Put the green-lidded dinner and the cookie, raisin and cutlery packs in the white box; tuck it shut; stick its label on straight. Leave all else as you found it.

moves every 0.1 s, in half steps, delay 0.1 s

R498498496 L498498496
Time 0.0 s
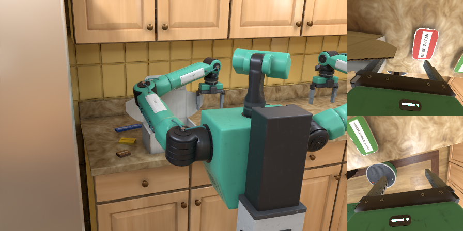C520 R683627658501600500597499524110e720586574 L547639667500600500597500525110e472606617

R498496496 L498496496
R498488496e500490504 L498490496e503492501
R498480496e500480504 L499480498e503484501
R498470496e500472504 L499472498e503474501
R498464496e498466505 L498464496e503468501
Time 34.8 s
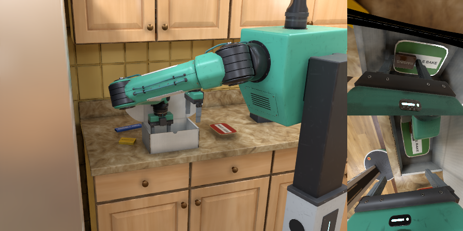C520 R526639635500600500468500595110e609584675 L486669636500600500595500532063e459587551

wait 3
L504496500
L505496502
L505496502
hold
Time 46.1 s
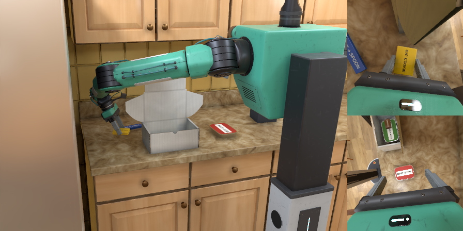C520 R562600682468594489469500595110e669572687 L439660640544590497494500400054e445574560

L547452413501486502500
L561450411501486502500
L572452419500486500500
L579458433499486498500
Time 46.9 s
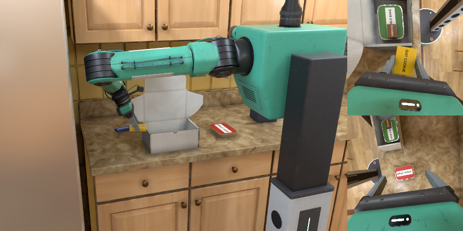C520 R562600682468594489469500595110e669572687 L466645617542590506513500401054e445559528

L607492537499486498500
L603498553500488500500
L598504561502486499500e492530566
L594510566501486497500e493534574
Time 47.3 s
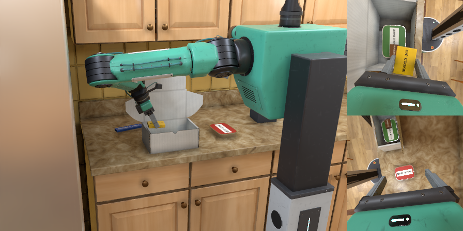C520 R562600682468594490469500595110e669572687 L487645627542590510523500403054e443563537

L592518567501486497500e497536586
L590530563499488498500e502546588
L574542553500492500500e508548581
L552554535e510542562
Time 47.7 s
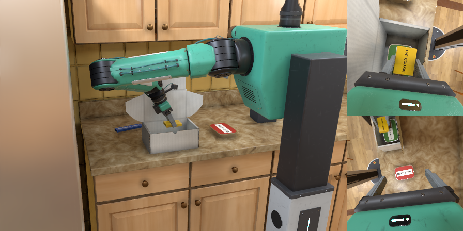C520 R562600682468594489469500595110e669572687 L505652641542590513531499405054e444572554

L528560517
L512562506
L504556500
L502540499
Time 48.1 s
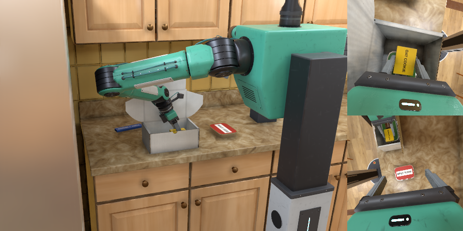C520 R562600682468594490469500595110e669572687 L508665643542590513531500405054e446578560

L502522499502498499509
L502508499
L501500497
hold
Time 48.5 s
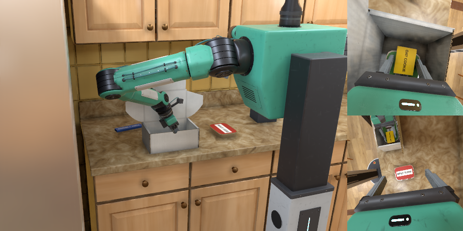C520 R562600682468594489469500595110e669572687 L508668643542590514532500405063e446580560

hold
hold
Le500492513
L504498498e497478521
Le496468529
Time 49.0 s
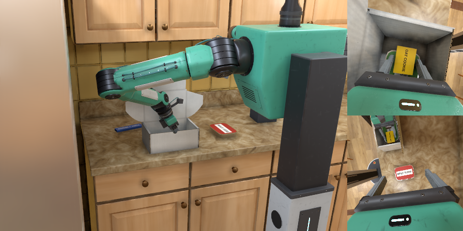C520 R562600682468594490469500595110e669572687 L508668643542590514532500405063e446578562

Le497466530
Le498464532
Le499462536
Le500464533
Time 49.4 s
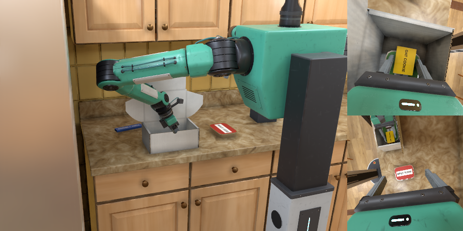C520 R562600682468594490469500595110e669572687 L508668643542590514532500405063e445570567

Le503468534
Le504466536
L504498498e505458542
L504498498e507460543
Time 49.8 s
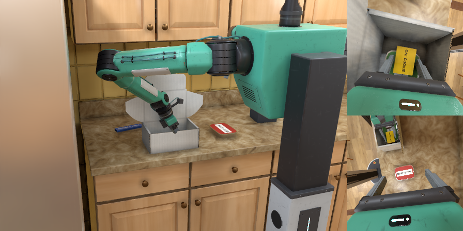C520 R562600682468594490469500595110e669572687 L508668643542590515532500405063e445562573

L501498497e507476528
hold
L503500496498500501500
hold
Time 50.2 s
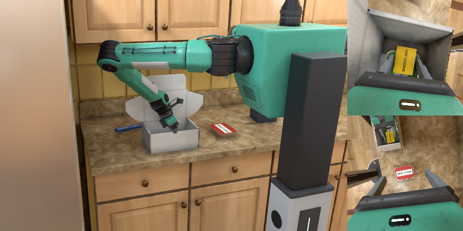C520 R562600682468594489469500595110e669572687 L508668643542590514532500405063e446558577

hold
L504472498e495506480
L501444497e489508454
L490432489e487502440
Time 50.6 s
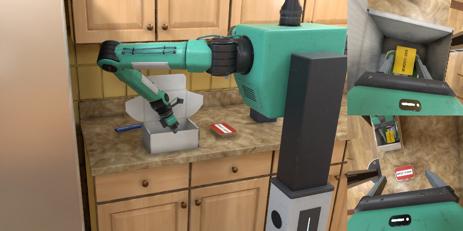C520 R562600682468594489469500595110e669572687 L508665643542590514532500405063e445559572

L479434479500500500491
L458440463
L436446451
L420458439499498503500
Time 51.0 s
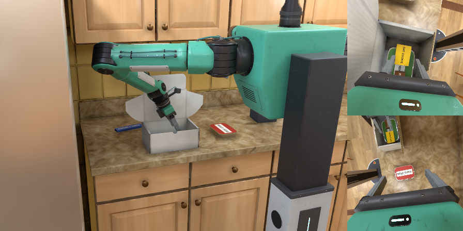C520 R562600682467594489469500595110e669572687 L501652638542590514532500405054e442556554

L416466436498498505500
L410474441498496505500
L409480453498496505500
L416488467498496505500
